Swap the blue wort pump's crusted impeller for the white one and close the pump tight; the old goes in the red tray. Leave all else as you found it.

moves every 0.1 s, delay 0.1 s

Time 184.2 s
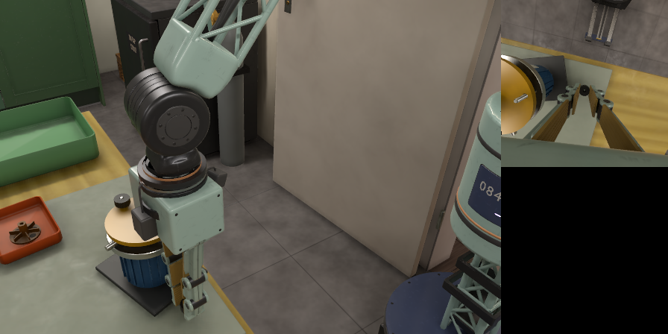C535 R474649373500600500566500425025e545477409

R498476503500463500500
R498478504501463500500
R497479504501463500500
R497481505501464499500
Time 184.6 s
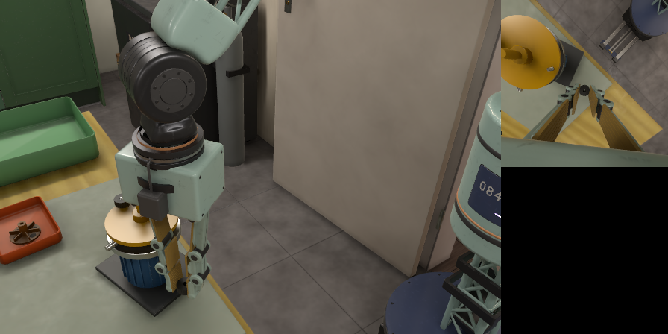C535 R473639374499600500595500469025e549471412

R497481506500464499500
R497481506500463499500
R496481507500463500500
R495482507500464500500
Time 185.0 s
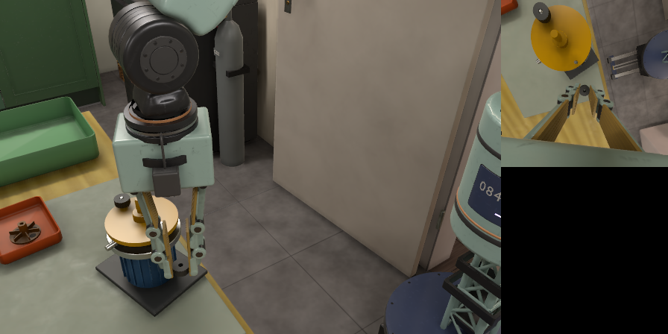C535 R472631376500600500598500521025e551467414

R495483508500464500500
R495483509500464500500
R495483510500464500500
R494483511500464500500
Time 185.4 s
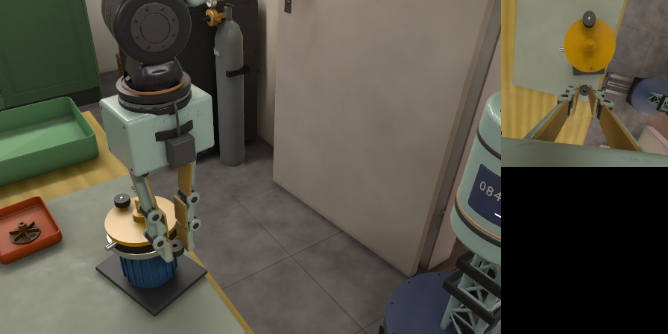C535 R470624379500600500573500568025e553464418

R492484512501464500500
R492485514501465500500
R491486516500466500500
R490488517500468500500
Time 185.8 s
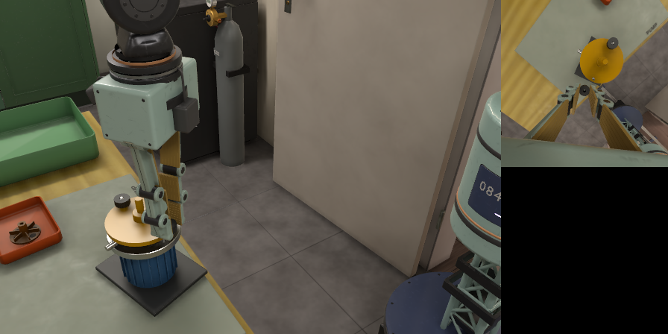C535 R467617384500600500530500595025e554461422

R491496516500473500500
R492505513501478500500
R495511508501487500500
R498512502501494500500
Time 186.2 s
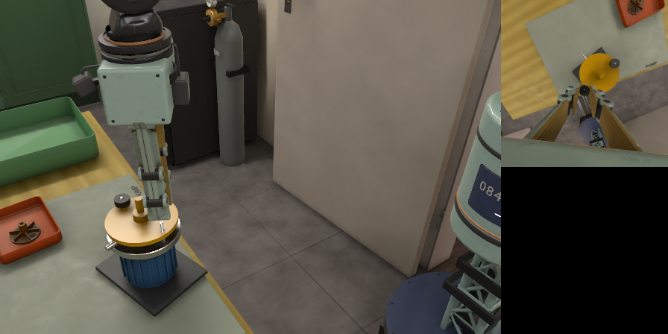C535 R463615391500600500490500600024e552461426

R500508500
R501503500
hold
hold
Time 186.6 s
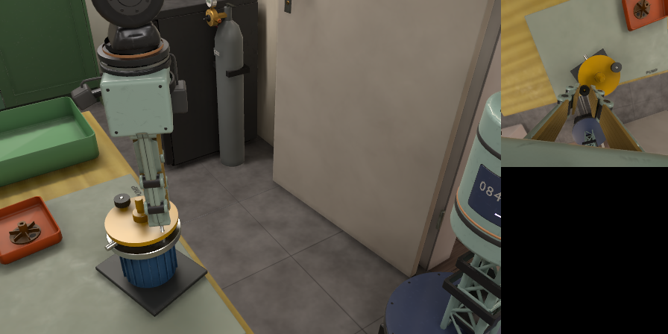C535 R463618391500600501485499599024e551463425

hold
R500502500
R500505500
R500507500
R500506500
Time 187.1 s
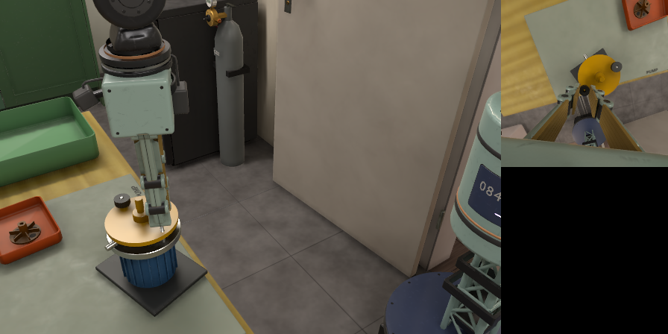C535 R463619391500600500485500599024e551463425

R500506500
R500506500
R500506500
R500505500
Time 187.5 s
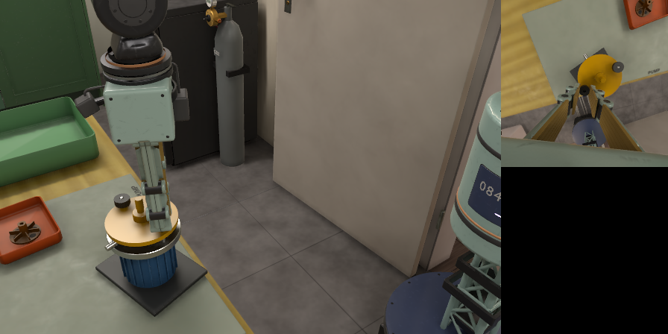C535 R463622391500600500485500599024e550464425

R500506500
R500506500
R500500500
hold
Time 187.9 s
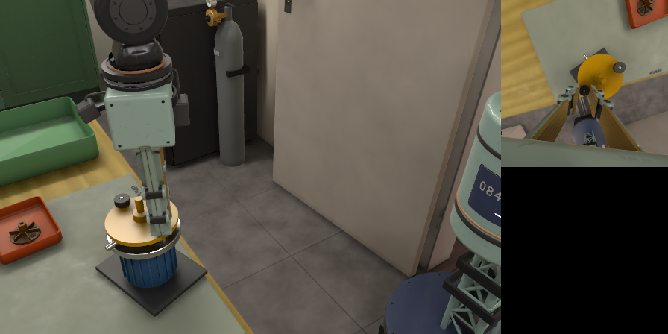C535 R463623391500600500485500599024e549465424

hold
hold
hold
hold
R500500500500501500500
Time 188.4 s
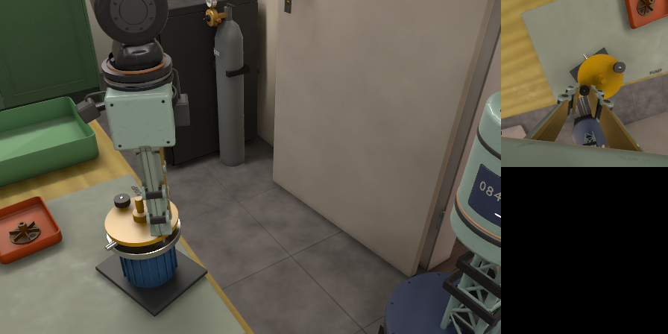C535 R463623391500600500485500599024e549465424

R500500500500505500500
R500501500500512500500
R500501500500525500500
R500501500500536500500
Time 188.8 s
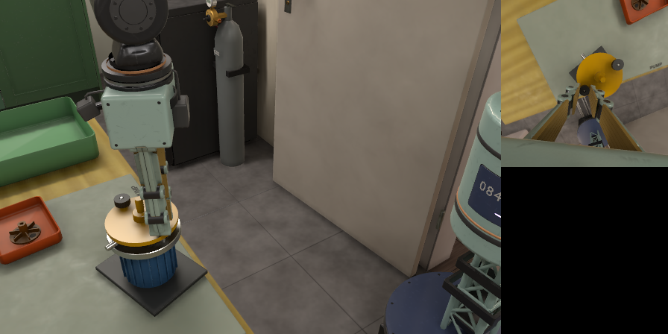C535 R463623391500600500497500600024e549465424

R500501500500541500500
R500501500500542500500
R500501500500542500500
R500501500500542500500
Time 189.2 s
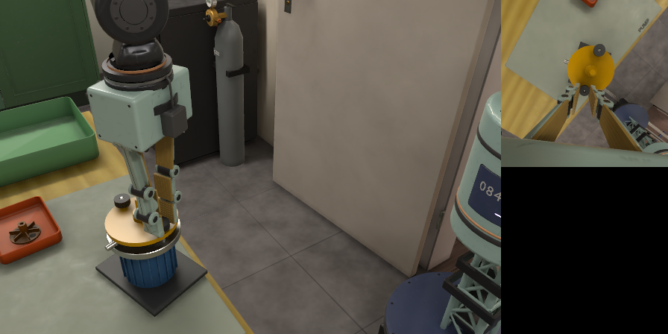C535 R463623391500600500553500585024e549465425

R500501500500542500500
R500501500500542500500
R500501500500542500500
R500501500500542500500
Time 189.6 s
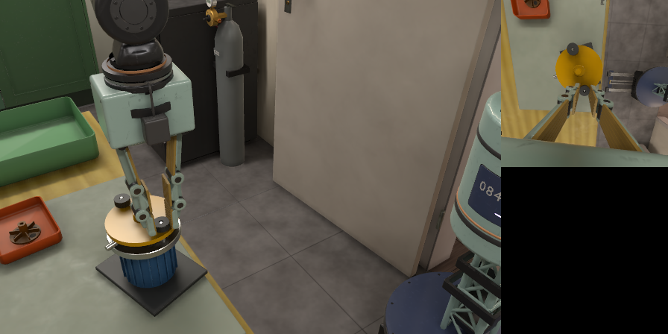C535 R463623391500600500592500539024e549465425

R500501500500542500500
R500501500500542500500
R500501500500541500500
R500501500500541500500
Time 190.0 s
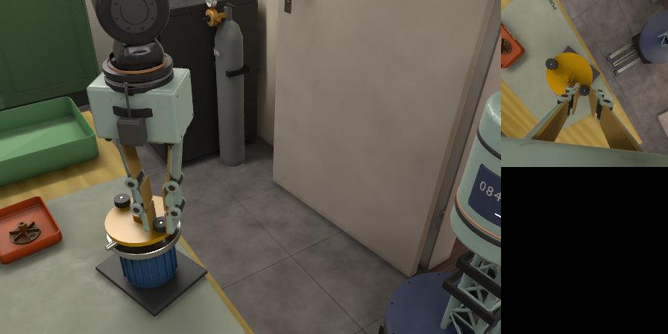C535 R463623391500600500598500479024e549465425

R500501500500542500500
R500501500500542500500
R500501500500542500500
R500501500500542500500
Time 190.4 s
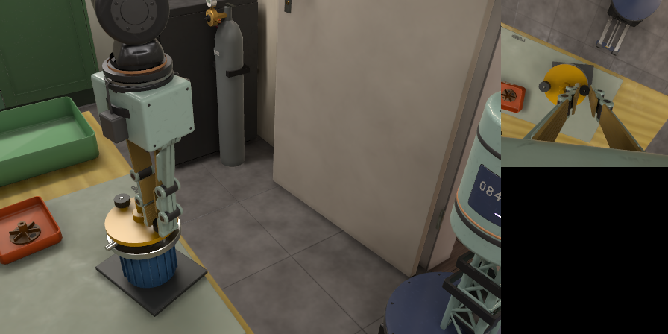C535 R463623391500600500569500427024e549465425

R500501500500542500500
R501501500500542500500
R501501500500542500500
R501501500500541500500
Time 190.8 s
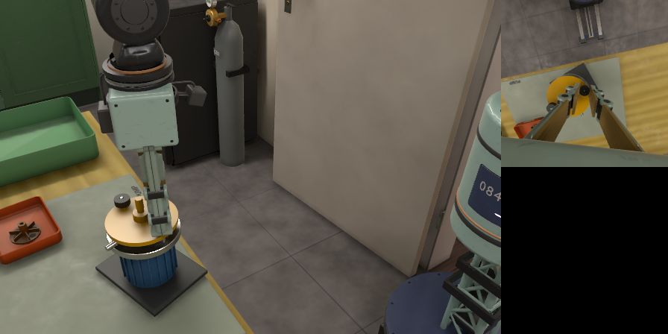C535 R463623391500600500515500401024e549465425

R500501500500542500500
R500501500500542500500
R501501500500542500500
R501501500500542500500
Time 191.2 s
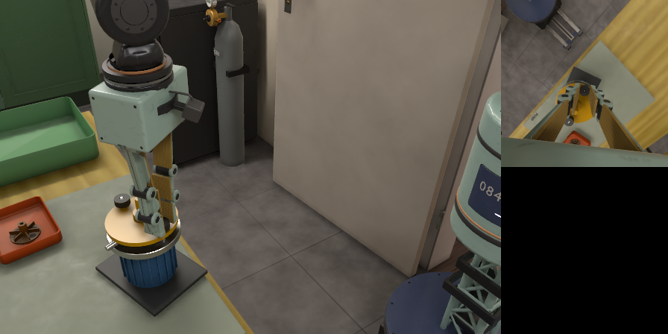C535 R463623391500600500456500410024e549465424

R501501500500542500500
R500501500500542500500
R500501500500542500500
R500501500500541500500
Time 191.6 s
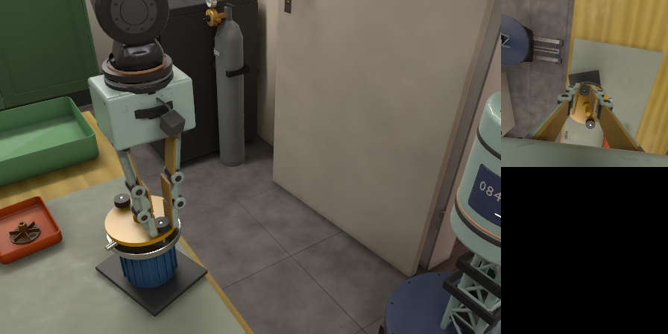C535 R463623391500600500412500452024e549465424

R500501500500542500500
R500501500500542500500
R500501500500542500500
R500501500500542500500
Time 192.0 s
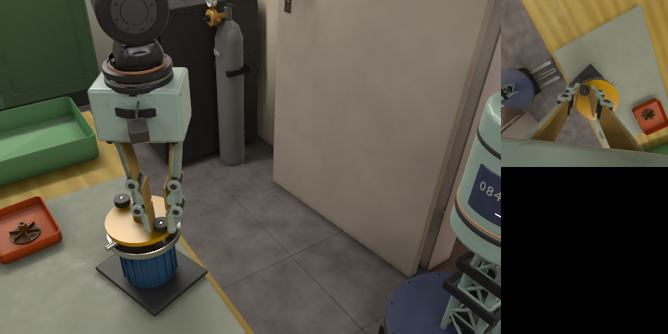C535 R463624391500600500401500510024e549465424

R500501500500542500500
R500501500500542500500
R500501500500541500500
R500501500500536500500
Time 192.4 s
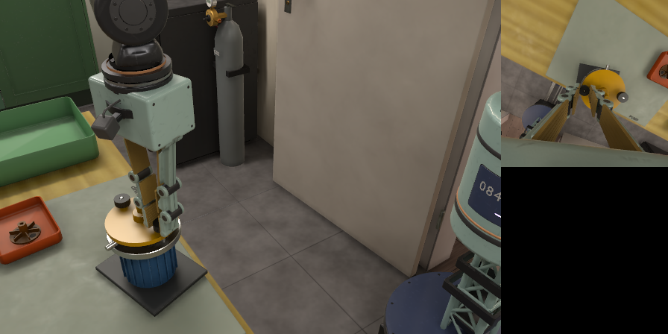C535 R463624391500600500424500565024e549465424

R500501500500522500500
hold
hold
R500501500500499500510
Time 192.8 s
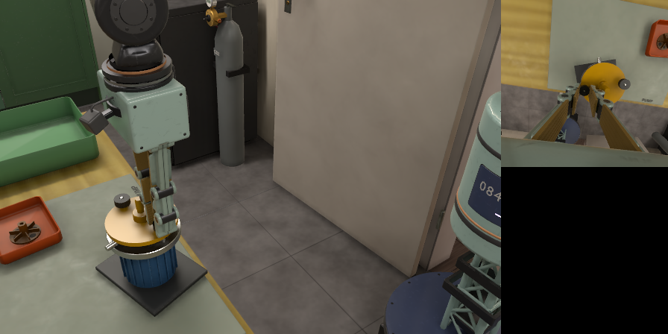C535 R463624391500600500445500583024e549465424

R500501500500499500507
hold
R500500500
hold
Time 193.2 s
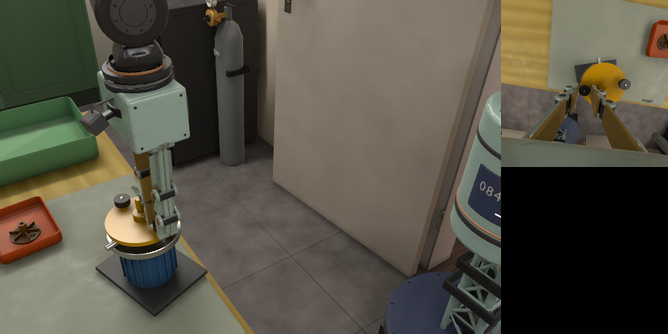C535 R463624391500600500444500583032e549465424

R500500500500488500500
R500500500500472500500
R500500500500461500500
R500500500500458500500
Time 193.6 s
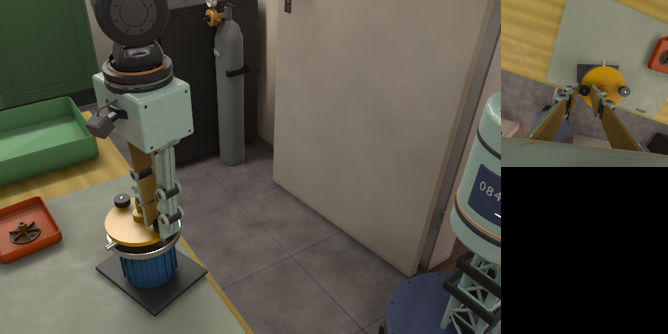C535 R463624391500600500425500566032e549465424

R500499500500458500500
R500499500500458500500
R500500500500459500500
R500500500500459500500
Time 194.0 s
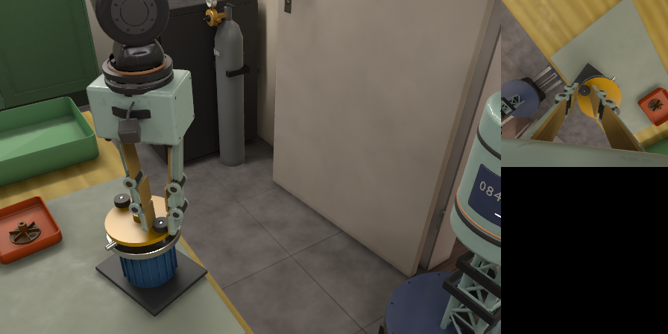C535 R463624391500600500401500511032e549465424

R500500500500459500500
R500500500500458500500
R500500500500458500500
R500500500500458500500
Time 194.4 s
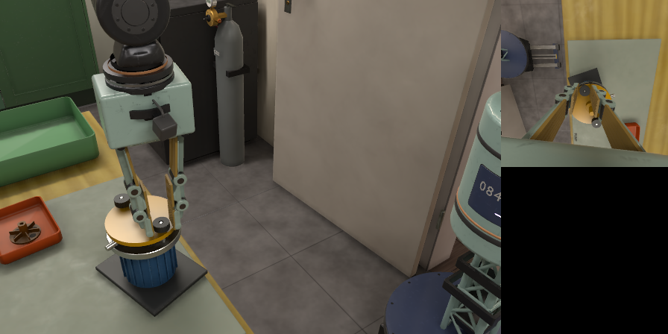C535 R463624391500600500412500453032e549465424

R500500500500459500500
R500500500500459500500
R500500500500459500500
R500499500500459500500
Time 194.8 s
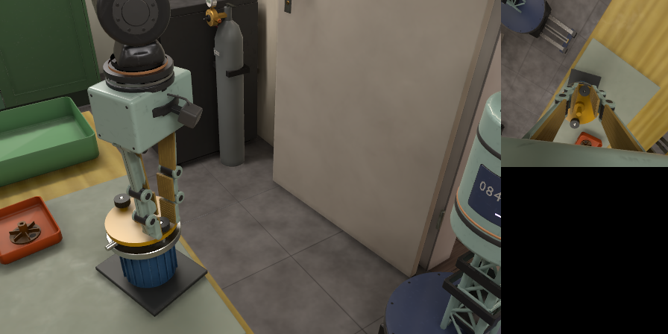C535 R463624391500600500454500411032e549465424

R500500500500459500500
R500500500500458500500
R500500500500458500500
R500500500500458500500
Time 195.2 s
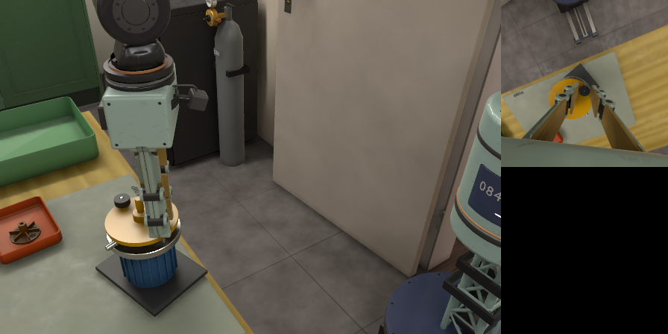C535 R463624391500600500512500401032e549465425

R500500500500459500500
R500500500500459500500
R500500500501459500500
R500500500501458500500
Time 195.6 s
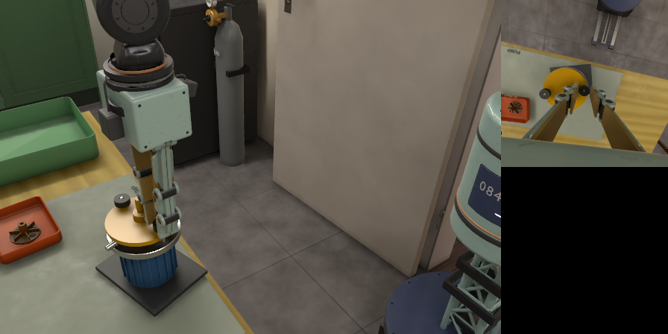C535 R463624391500600500566500425032e549465425

R500500500500458500500
R500499500500459500500
R500499500500459500500
R500500499500459500500
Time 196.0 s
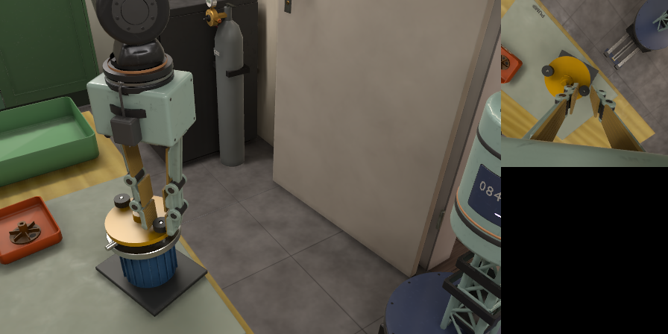C535 R463623391500600500597500476032e549465425

R499500500500458500500
R500500500500458500500
R500500500500458500500
R500500500500459500500
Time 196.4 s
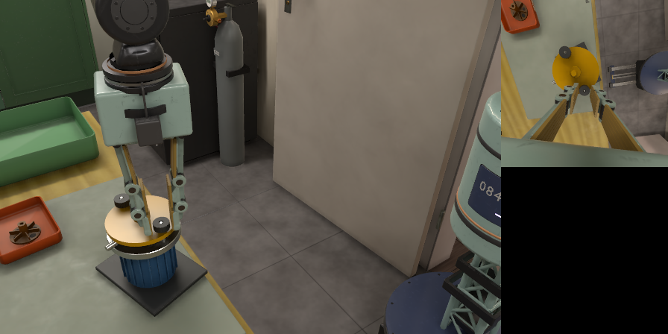C535 R463623391500600500593500536032e549465425

R500500500500459500500
R500499500500459500500
R500499500500459500500
R500500500500458500500
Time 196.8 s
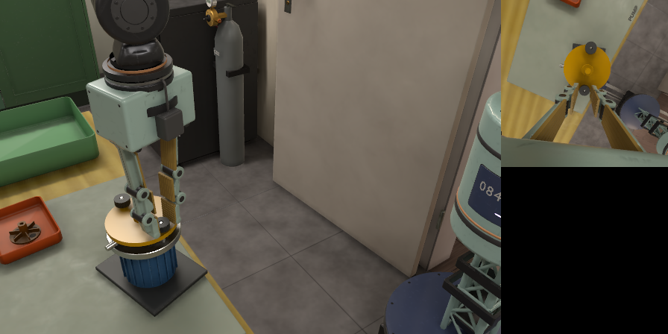C535 R463623391500600500557500582032e549465425

R500500500500465500485
R500500500500481500500
R500500500500496500500
R500500500500503500500
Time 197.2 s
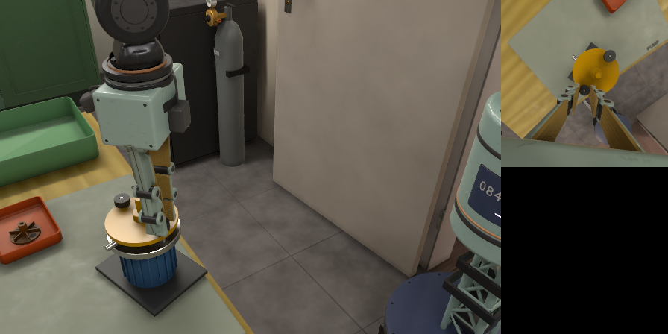C535 R463623391500600500520500598025e549465425

R500500500500511500500
R500500500500525500500
R500500500500537500500
R500500500500542500500
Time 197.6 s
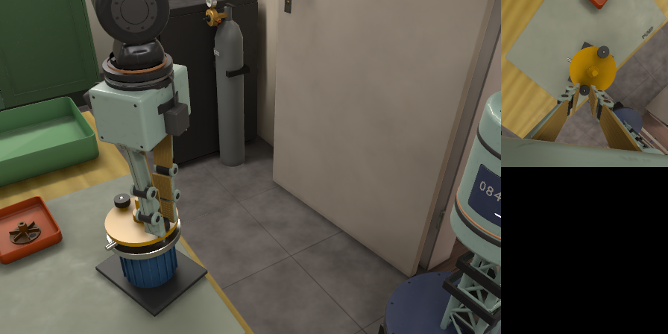C535 R463623391500600500544500590025e549465425

R500500500500543500500
R500500500500543500500
R500500500500543500500
R500500500500543500500
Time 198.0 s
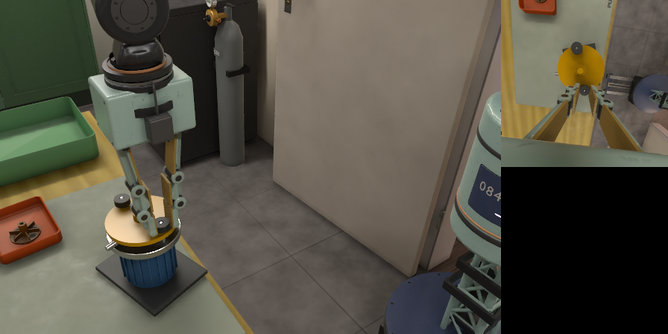C535 R463623391500600500588500547025e549465424

R500500500500542500500
R500500500500542500500
R500500500500543500500
R500500500500543500500
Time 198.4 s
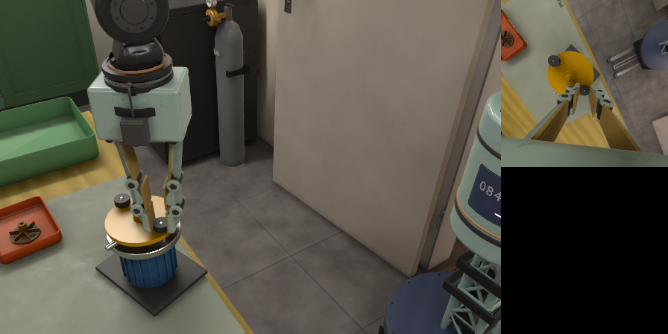C535 R463623391500600500599500488025e549465424

R500500500500543500500
R500500500500543500500
R500500500500542500500
R500500500500542500500
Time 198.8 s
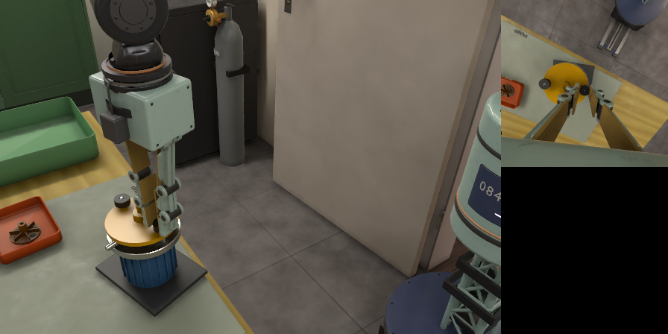C535 R463623391500600500573500432025e549465424

R500500500500543500500
R500500500500543500500
R500500500500542500500
R500500500500542500500
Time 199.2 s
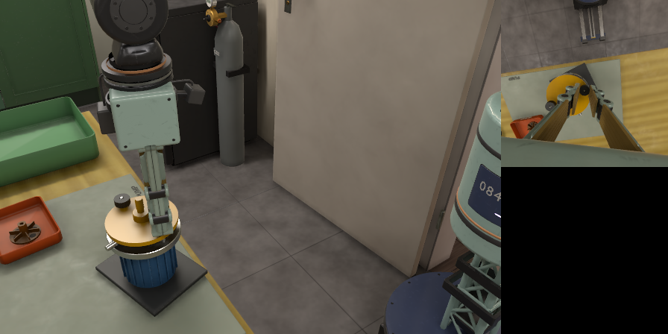C535 R463623391500600500521500402025e549465425

R501500500500543500500
R501500500500543500500
R500500500500543500500
R500500500500543500500
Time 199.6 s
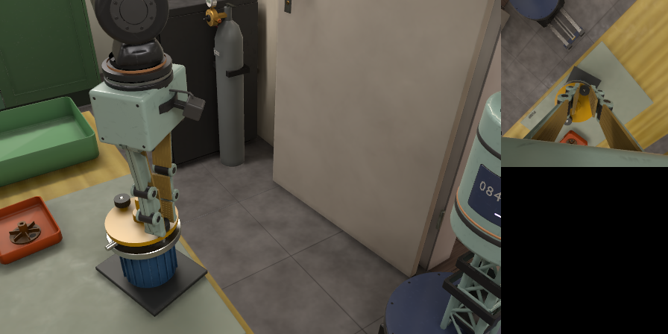C535 R463623391500600500460500408025e549465425

R500500500500543500500
R500500499500542500500
R500500499500543500500
R500500499500543500500
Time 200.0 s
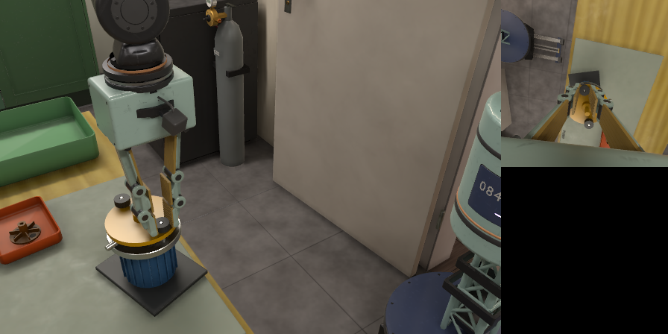C535 R463623391500600500414500448025e549465425

R500500500500543499500
R500500500500542499500
R500501499500542499500
R500501499500543500500
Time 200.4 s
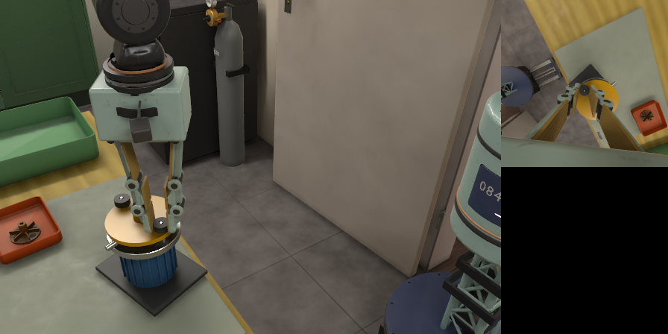C535 R463623391500600500400500507025e549465425

R500501499500543500500
R500501500499543500500
R500501500499542500500
R500501500499537500500
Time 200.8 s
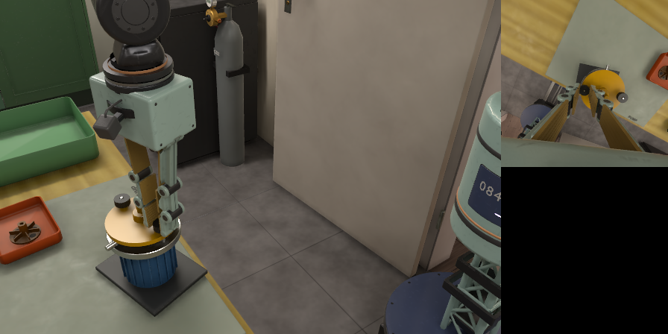C535 R463623391499600500424499564025e549465424

R500501499500522499500
hold
R500501500499501500500
hold
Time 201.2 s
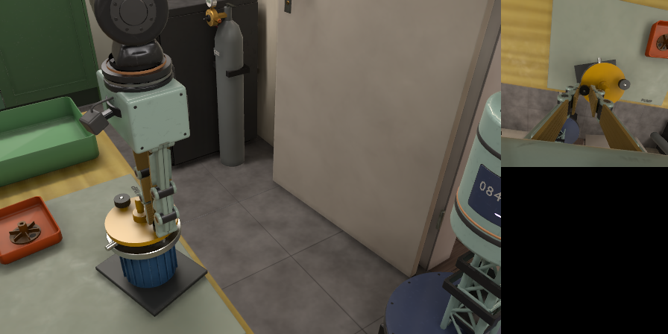C535 R463623391500600501444500583025e549465424

hold
R500500499500500499510
R500500499500500499507
hold
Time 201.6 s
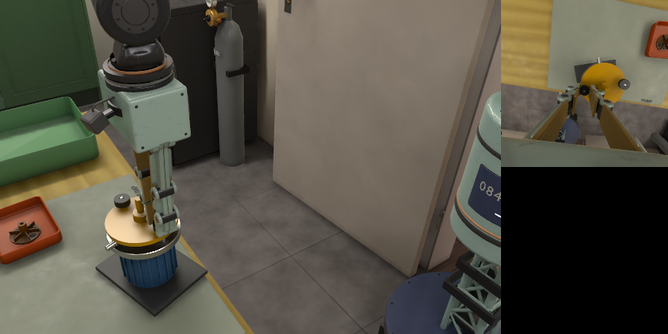C535 R463623391500600501444499583025e549465424

hold
R500500501499494500500
R500500501499479500500
R500500500500464500500
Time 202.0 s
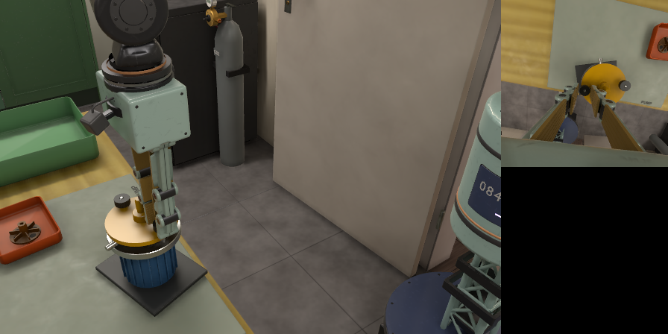C535 R463624391500600500439500579032e549465424

R500500499500458500500
R500500500500457500500
R499500501500456500500
R500500500500457500500
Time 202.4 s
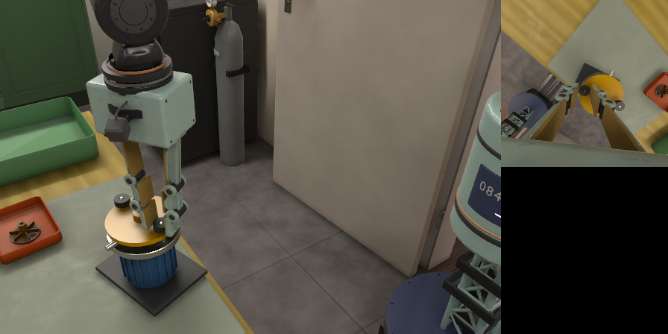C535 R463624391500600500405500531032e549465424

R500500500500457500500
R500500500500457500500
R500500500500457500500
R500500500500457500500
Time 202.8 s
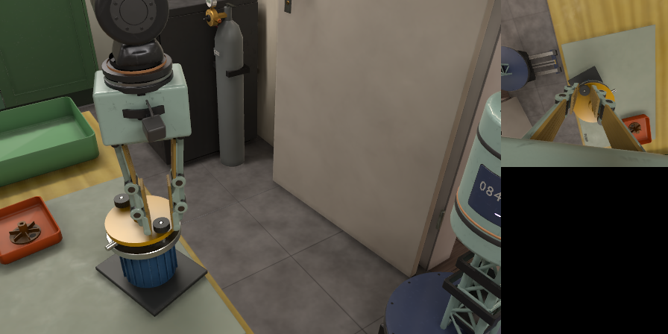C535 R463624391500600500405500469032e549465424

R500500500500457500500
R500500500500457500500
R500500500500456500500
R500500500500457500500
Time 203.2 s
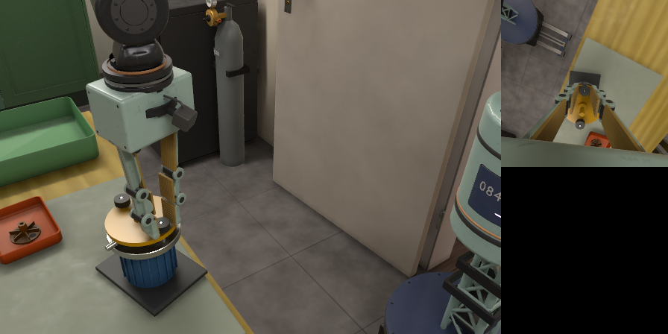C535 R463624391500600500441500419032e549465424

R500500500500457500500
R500500500500457500500
R500500500500457500500
R500500500500457500500
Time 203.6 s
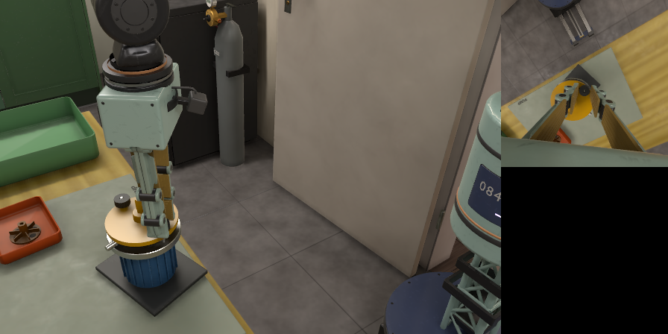C535 R463623391500600500500500400032e549465424

R500500500500457500500
R500500500500457500500
R500500500500457500500
R500500500500457500500
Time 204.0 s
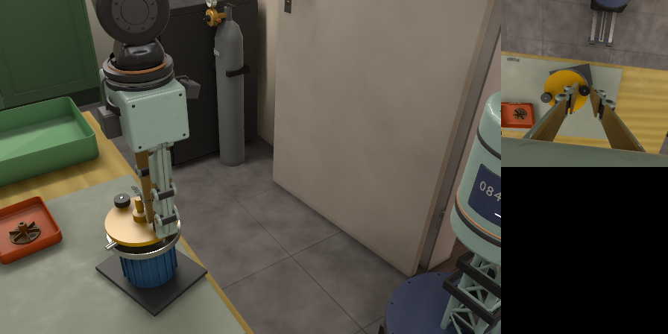C535 R463623391500600500559500419032e549465425

R500500500500457500500
R500500500500456500500
R500500500500456500500
R500500500500457500500
